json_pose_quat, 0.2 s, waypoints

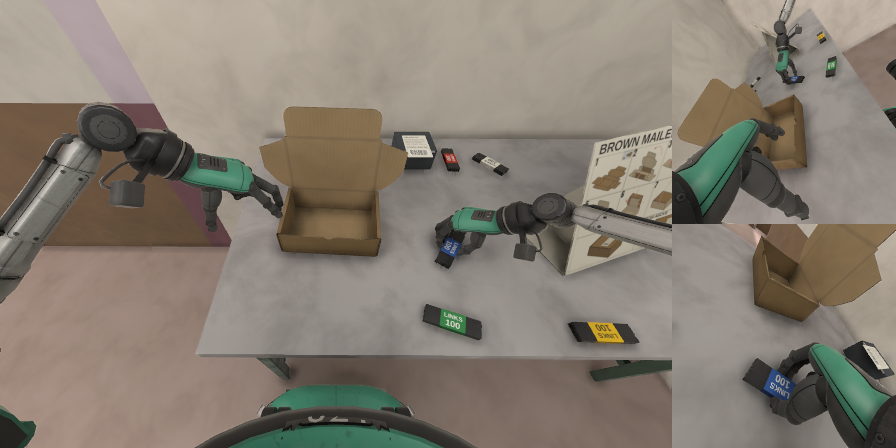R 467 -289 795, 2 3 -100, 58 82 4, 31, tips 15 25 124, 24 71 125, 6 71 125, -10 40 64, -21 39 58. L 418 166 964, 0 0 -100, -34 94 0, 96, tips 15 12 123, 24 -106 124, 6 -107 125, -10 -40 66, -22 -39 60. Base. Head 0 46. Camera 121 0 1318, 62 0 -78, 0 -100 0
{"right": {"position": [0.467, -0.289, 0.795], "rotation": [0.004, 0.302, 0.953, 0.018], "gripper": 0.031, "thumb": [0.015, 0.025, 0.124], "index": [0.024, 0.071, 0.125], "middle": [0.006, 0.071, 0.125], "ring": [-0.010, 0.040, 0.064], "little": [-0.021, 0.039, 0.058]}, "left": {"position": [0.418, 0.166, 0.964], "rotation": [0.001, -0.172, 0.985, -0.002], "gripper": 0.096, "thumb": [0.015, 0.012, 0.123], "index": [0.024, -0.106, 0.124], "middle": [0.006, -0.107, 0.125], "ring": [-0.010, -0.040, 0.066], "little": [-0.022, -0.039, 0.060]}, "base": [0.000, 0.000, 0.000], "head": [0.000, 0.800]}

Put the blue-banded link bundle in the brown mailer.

{"right": {"position": [0.467, -0.288, 0.802], "rotation": [0.004, 0.302, 0.953, 0.021], "gripper": 0.016, "thumb": [0.018, 0.058, 0.112], "index": [0.022, 0.055, 0.120], "middle": [0.006, 0.056, 0.119], "ring": [-0.010, 0.040, 0.061], "little": [-0.020, 0.039, 0.055]}, "left": {"little": [-0.021, -0.039, 0.060]}}
